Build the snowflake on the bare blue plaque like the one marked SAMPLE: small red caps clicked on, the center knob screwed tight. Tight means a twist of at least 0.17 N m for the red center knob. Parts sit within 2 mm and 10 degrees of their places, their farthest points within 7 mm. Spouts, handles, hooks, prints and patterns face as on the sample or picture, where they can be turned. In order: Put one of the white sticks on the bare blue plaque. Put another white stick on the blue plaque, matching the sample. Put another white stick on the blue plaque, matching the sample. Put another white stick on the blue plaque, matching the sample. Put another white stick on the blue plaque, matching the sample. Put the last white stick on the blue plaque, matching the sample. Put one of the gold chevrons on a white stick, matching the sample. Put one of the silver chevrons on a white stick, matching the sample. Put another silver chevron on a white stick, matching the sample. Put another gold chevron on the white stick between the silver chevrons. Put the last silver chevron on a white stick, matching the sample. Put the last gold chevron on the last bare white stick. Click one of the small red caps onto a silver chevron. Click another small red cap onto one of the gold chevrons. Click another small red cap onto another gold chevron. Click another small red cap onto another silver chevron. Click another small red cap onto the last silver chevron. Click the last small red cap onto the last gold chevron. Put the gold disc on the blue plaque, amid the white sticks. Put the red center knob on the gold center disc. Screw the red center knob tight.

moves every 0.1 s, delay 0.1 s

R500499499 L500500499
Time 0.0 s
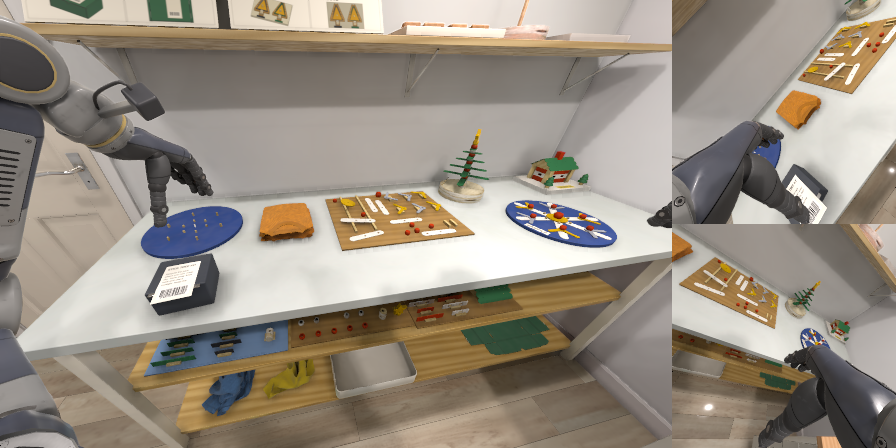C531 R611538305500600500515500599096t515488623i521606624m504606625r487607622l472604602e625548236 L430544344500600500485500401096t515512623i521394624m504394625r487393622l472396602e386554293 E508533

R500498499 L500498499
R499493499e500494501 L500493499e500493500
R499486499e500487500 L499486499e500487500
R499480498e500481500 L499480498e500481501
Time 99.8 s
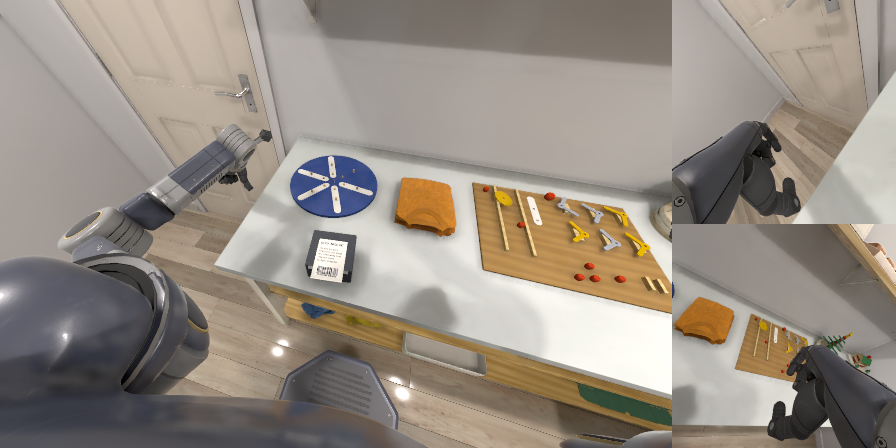C552 R596556285500600500559500581025t517519607i516575607m506544574r490540566l479539560e624550217 L417626389500600501583500444026t517481607i516425608m507457574r490460566l478461559e397583307 E516553

L471499486499481500500
L471499486500481501500e496498496
L472500485500481501500e496498496
L471499485500481500500e497500496
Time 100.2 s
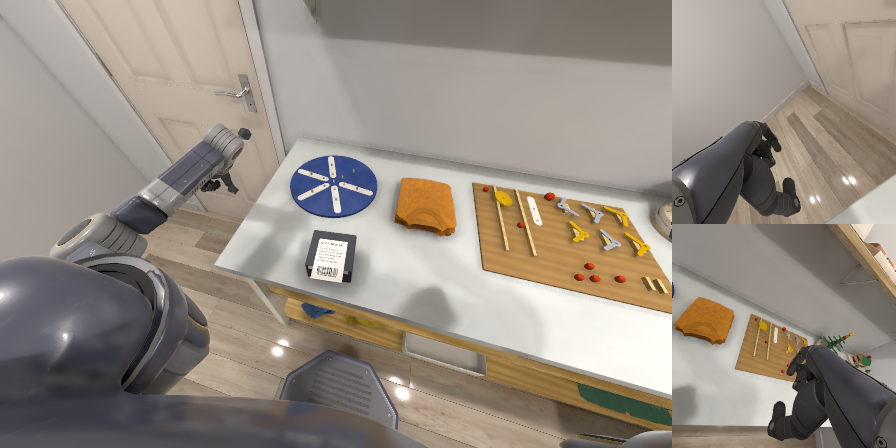C552 R596556285500600500559500581025t517519607i516575607m506544574r490540566l479539560e625550217 L405627383500600500596500470026t517481607i516425608m507457574r490460566l478461559e395583305 E516553

L471499486500481500500e498501497
L472499486500481500500e498500498
L472499486500481500500e498499498
L471499485500481500500
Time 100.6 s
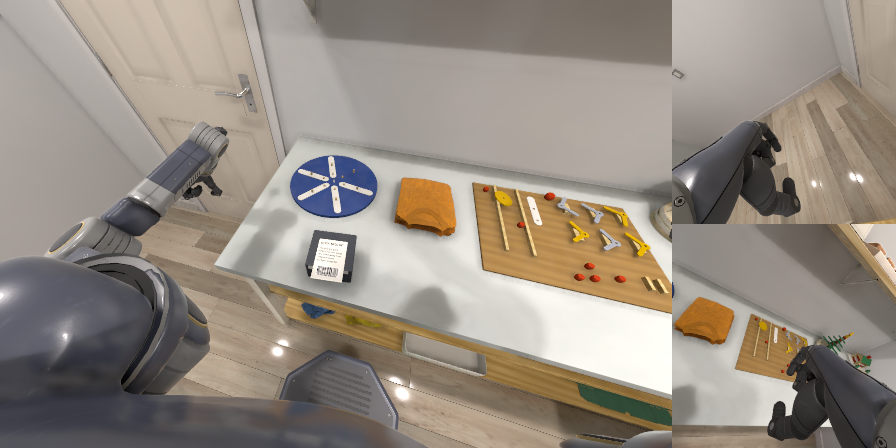C552 R596556285500600500559500581025t517519607i516575607m506544574r490540566l479539560e625550218 L392626377500600500600500499026t517481607i516425608m507457574r490460566l478461559e393583303 E516553

L471500485500481500500
L471500485500481500500
L471499486500481501500
L471498486499480501500
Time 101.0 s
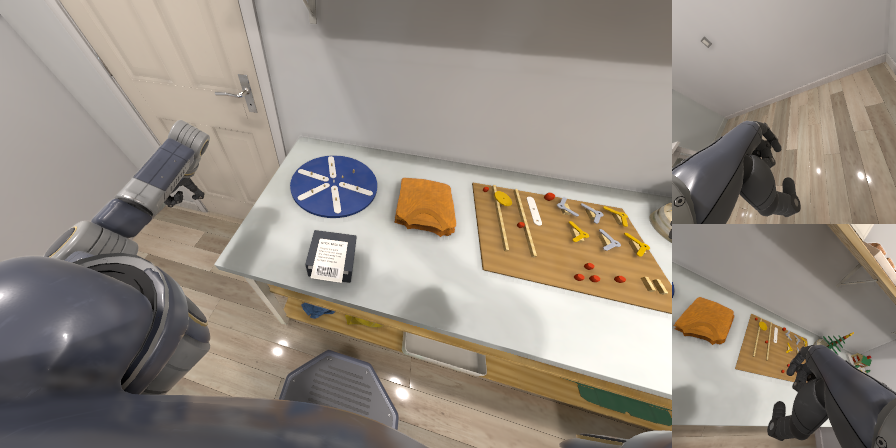C552 R596556285500600500559500581025t517519607i516575607m506544574r490540566l479539560e625550218 L379627371500600500596500528026t517481607i516425608m507457574r490460566l478461559e393584301 E516553

L472499486500481500500
L472499485500481500500e498494501
L471498485500481500500e498491503
L471496486500481500500
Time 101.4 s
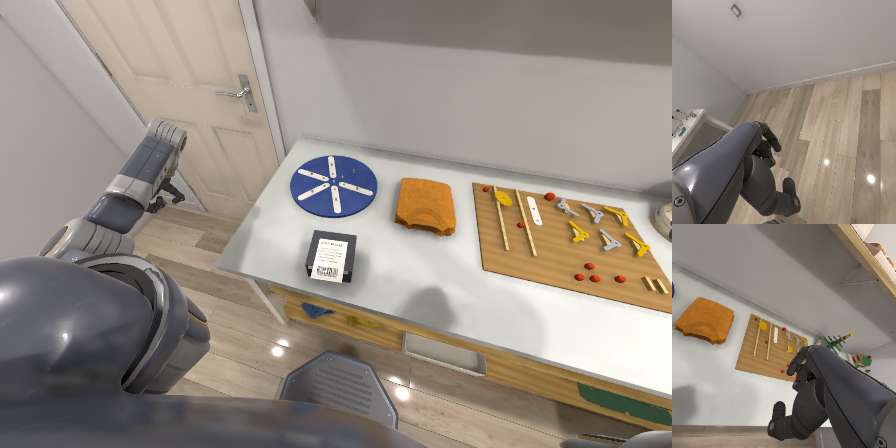C552 R596556285500600500559500581025t517519607i516575607m506544574r490540566l479539560e625550218 L367626365500600500584500555026t517481607i516425608m507457574r490460566l478461559e392581302 E516553

L472497486500481500500
L475497487500483501500
L479497488500485501500
L485498491500490500500
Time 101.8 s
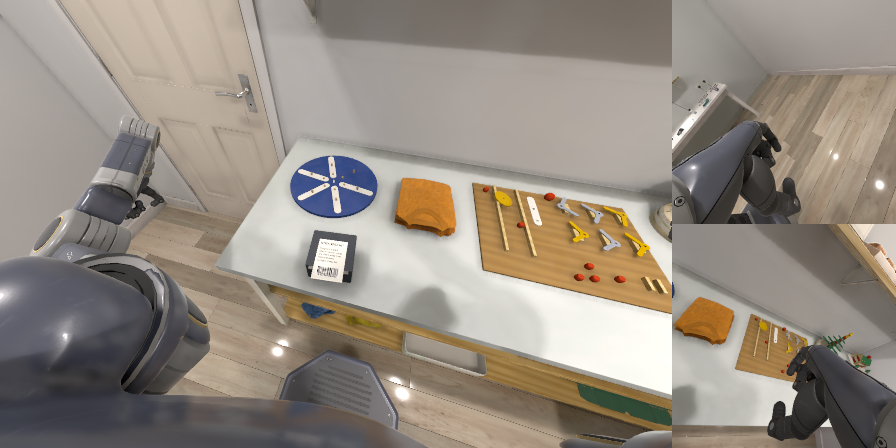C552 R596556285500600500559500581025t517519607i516575607m506544574r490540566l479539560e625550217 L356625360500600500567500574026t517481607i516425608m507457574r490460566l478461559e393578304 E516553

L491498495500494500500
L496499497
hold
hold
